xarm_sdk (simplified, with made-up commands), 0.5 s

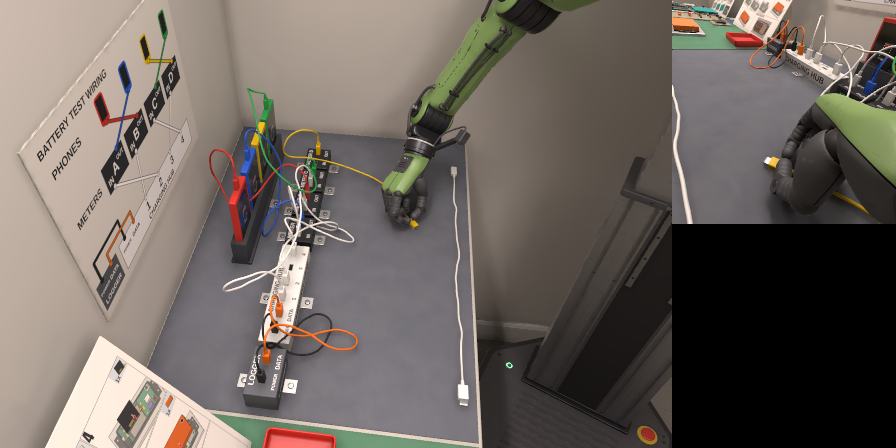R 101 -464 3, 25 36 -90, 92 -36 11, 0, tips 19 38 105, 19 56 108, 7 43 72, -10 41 64. Base. Camera 839 -173 824, -58 -37 -73, -54 84 0
arm.set_servo_cartesian([101.0, -463.5, 3.3, 172.7, -25.3, 71.6])
arm.set_gripper_position(0)
arm.move_thumb(19.1, 38.2, 104.8)
arm.move_index(18.6, 56.0, 107.8)
arm.move_middle(6.7, 43.3, 72.0)
arm.move_ring(-10.1, 40.7, 64.2)
base.move(0.0, 0.0, 0.0)

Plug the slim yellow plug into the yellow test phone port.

arm.set_servo_cartesian([100.1, -463.2, 3.1, 172.7, -25.5, 71.8])
arm.set_gripper_position(12)
arm.move_thumb(15.7, 33.8, 108.0)
arm.move_index(18.5, 56.6, 107.8)
arm.move_middle(6.2, 43.3, 73.0)
arm.move_ring(-10.2, 40.7, 65.2)
base.move(0.1, 0.0, 0.0)
